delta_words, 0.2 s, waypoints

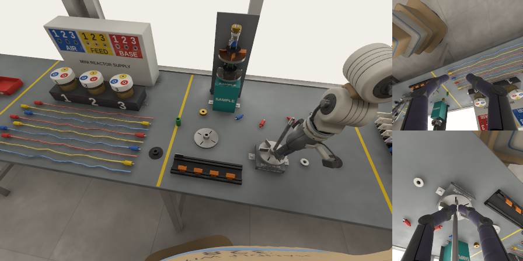R 253 481 287, -10 98 16, -92 -3 -39, 0, tips 0 -8 146, 0 6 147. L -376 299 158, 13 97 22, -86 0 52, 33, tips 0 25 146, 0 -25 147. Base. Head -14 52. Camera 568, 0 79 61, 100 0 0

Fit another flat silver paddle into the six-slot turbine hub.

R right 3 down 3 tipaway 0t500505498i500492496 L right 1 tipaway 0 close 1t500500500i500500500 B500501500 E500499
